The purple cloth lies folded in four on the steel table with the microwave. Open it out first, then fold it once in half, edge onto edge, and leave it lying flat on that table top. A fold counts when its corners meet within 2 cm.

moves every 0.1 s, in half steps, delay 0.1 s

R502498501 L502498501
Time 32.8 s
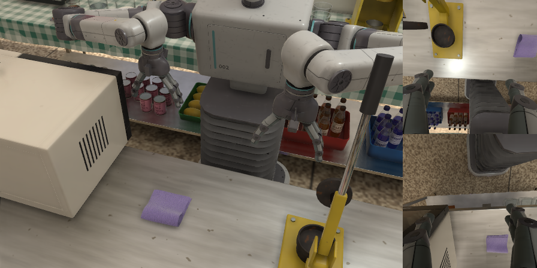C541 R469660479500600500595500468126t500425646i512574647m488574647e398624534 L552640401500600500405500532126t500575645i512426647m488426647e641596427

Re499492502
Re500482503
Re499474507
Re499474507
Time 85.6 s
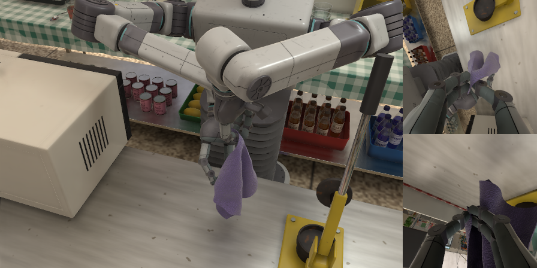C541 R512664398494570429594527519000t500492647i512506648m488505649e434595477 L523628399520595524440531426000t500507647i512493648m488494647e596579427

Ri500489495
hold
hold
hold
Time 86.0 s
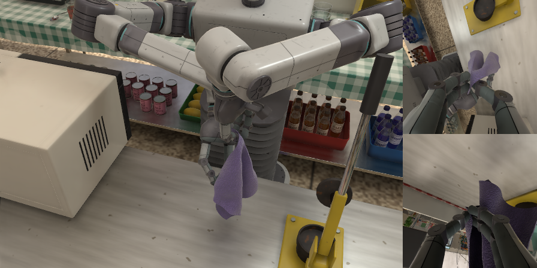C541 R512664398494570429594527519000t500493647i512504648m488505649e434595477 L523628399520595524440531426000t500507647i512493648m488494647e596579427

hold
hold
hold
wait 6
R500494510504498501500 L504496508500508503500
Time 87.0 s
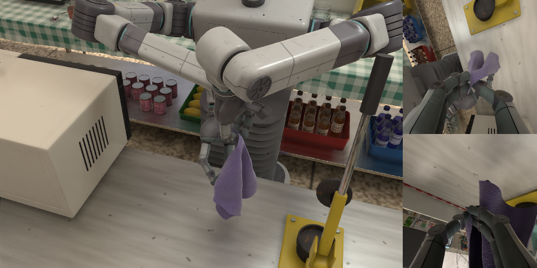C541 R512664398494570429594527519000t500493647i512504648m488505649e434595477 L523628399520595524440531426000t500507647i512493648m488494647e596579427

R498490516507494501500 L507496513502518504500
R494488523512488501500 L511494519504528508500
R493488528513486503500 L513494523505534509500
R492486529513486503500 L511494524505536509500
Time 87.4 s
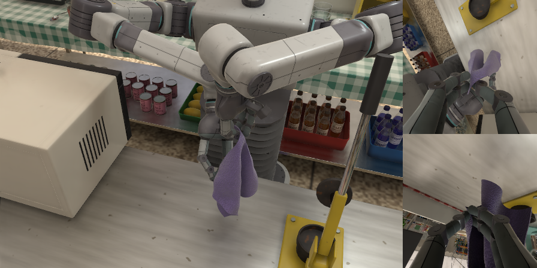C541 R511663401498574433593527526000t500493647i512504647m488505649e431595479 L524628401519595523429530436000t500507647i512493648m488494647e598579426

R494486531514484501500 L511496524505538509500
R492486529516484502500 L511496524505538509500
R492486529516484502500 L514498524505536509500e516500500
R492486529516484502500 L514498524505536509500
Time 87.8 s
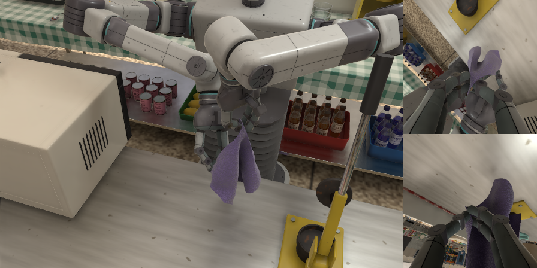C541 R510660407503581441589525539000t500493647i512504647m488505649e427595484 L526627406519596522413526459000t500507647i512493648m488494647e603580426

R492486529514486501500 L514498524505538509500
R494484531514486501500 L514496524505538509500
R494486531516484502500 L514500524505536509500
R494486531516484502500e490498513 L513500523505536509500
